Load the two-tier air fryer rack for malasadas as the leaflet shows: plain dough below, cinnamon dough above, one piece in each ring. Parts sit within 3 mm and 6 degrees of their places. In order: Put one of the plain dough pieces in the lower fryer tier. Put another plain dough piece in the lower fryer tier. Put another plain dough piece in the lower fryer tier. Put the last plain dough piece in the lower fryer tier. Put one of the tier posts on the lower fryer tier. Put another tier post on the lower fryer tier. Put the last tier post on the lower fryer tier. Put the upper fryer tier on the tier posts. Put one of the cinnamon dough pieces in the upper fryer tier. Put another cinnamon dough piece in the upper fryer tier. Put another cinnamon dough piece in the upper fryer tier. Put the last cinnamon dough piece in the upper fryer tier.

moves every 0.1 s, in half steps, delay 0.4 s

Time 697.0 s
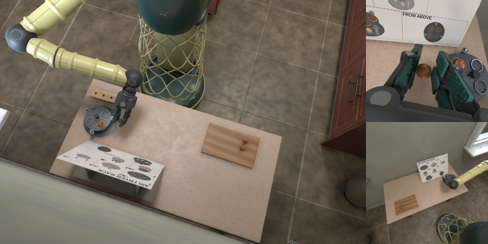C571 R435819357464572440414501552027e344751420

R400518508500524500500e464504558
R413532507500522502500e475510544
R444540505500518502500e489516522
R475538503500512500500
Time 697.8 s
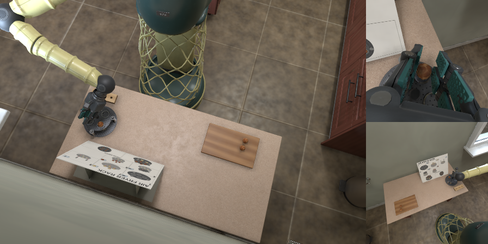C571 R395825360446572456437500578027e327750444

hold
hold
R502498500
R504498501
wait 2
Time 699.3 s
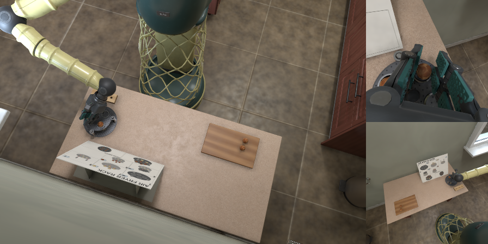C571 R394832361446572457438500579027e327752443

hold
hold
R500500500500500500508
hold
hold
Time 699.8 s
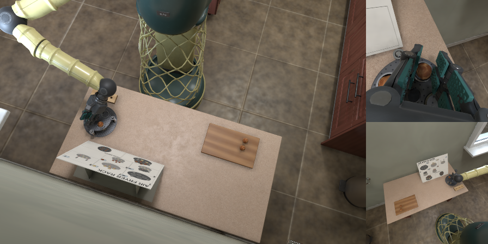C571 R395833361446572457438500579027e328753443

hold
hold
hold
R502476498
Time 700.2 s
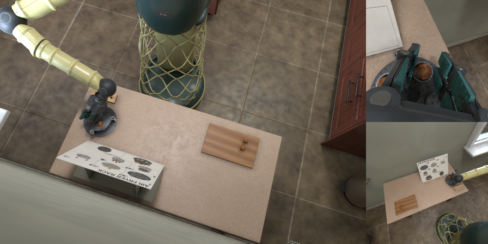C571 R395833361446572457438500579035e328753443

R509454498
R537444497500496502500
R571444494500492502507
R596460491500488502500e539502439
R606480489500484502500
R610496490498480502500
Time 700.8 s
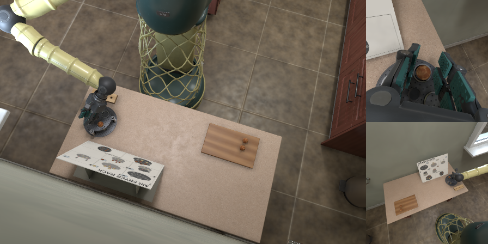C571 R396827361446572457438500578035e327751443

R610500490498480502500
R612504492498480502500
R612506490498480502500
R610506490498480502500e570518437
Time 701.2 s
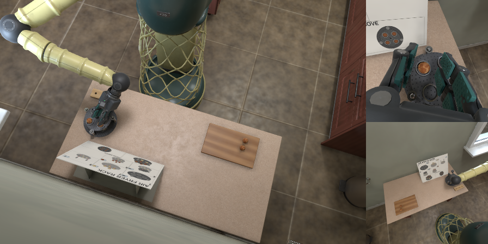C571 R417820359450571451430500571042e335751431

R610506490498478502500e571518441
R612506492498478502500e575520444
R612506492498480500500e576516446
R610506492498480500500e577514450
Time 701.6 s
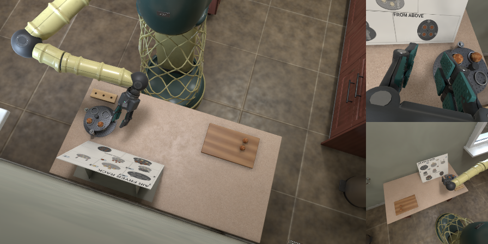C571 R441821356457569442420500560042e349753415

R610506492498478502500e579510453
R610506492498478502500
R610504492496480499500
R610504490496480499500
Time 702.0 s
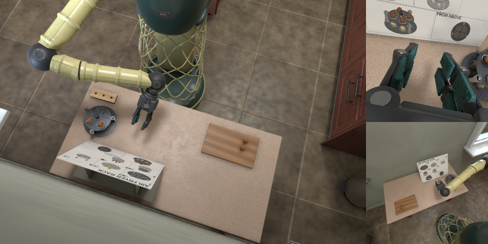C571 R465822354466568435412500547042e366757402

R612506492498478500500
R610506492498478500500
R610506492498480500500
R610504492496480499500
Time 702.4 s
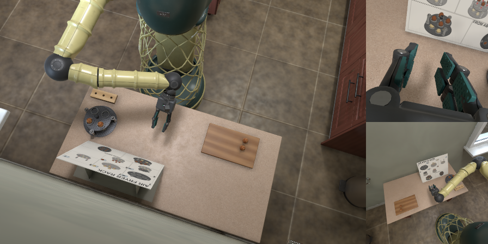C571 R489823352475566429406500533042e384759392

R610504492496478499500
R610506492498478500500
R610506492498478500500
R610504492496478499500
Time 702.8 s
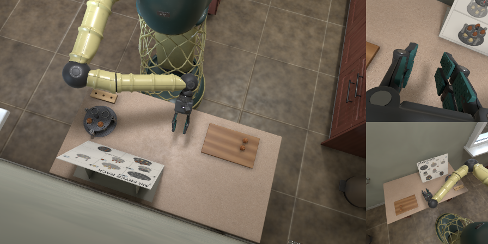C571 R513825350486565426402499518042e403761385

R608504491496478497500
R608504491496478497500
R608504491496480499500
R610506492498480500500
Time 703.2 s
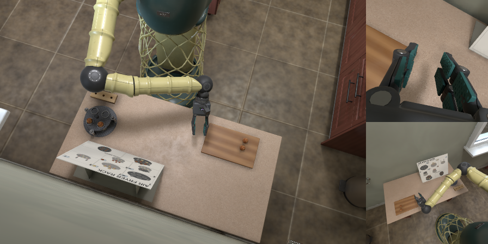C571 R538826348498564423400499502042e421761381

R610506492498478500500
R608508491496478497500
R606512491496478497500
R602520492498480498500
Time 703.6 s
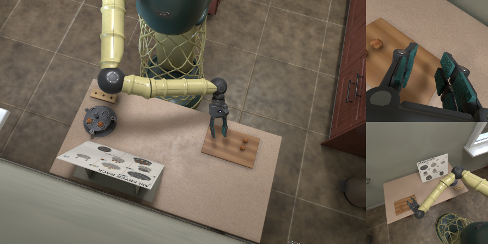C571 R562828346509562422401499487042e439762380

R591528494498480498500
R562532496498484498500
R531532498498490500500
R511520498498494500500
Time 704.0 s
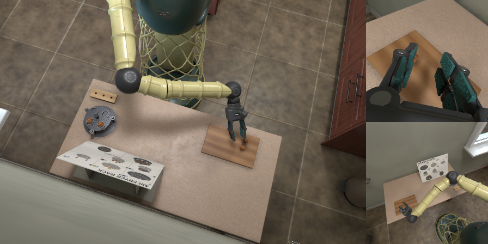C571 R586830344522560423404499472042e456763381

hold
hold
hold
hold
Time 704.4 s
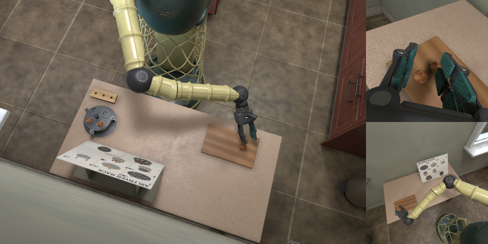C571 R598837343529559425407499463042e467767384

hold
R498502502
hold
R498500500
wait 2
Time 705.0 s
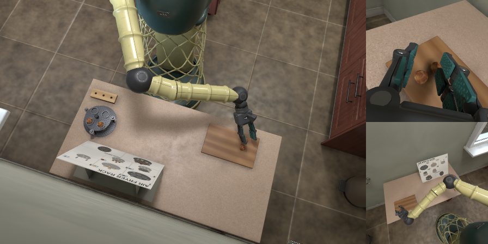C571 R598837343530559425407499463042e466767384

R500514502
R500530502
R500534502
R500528502
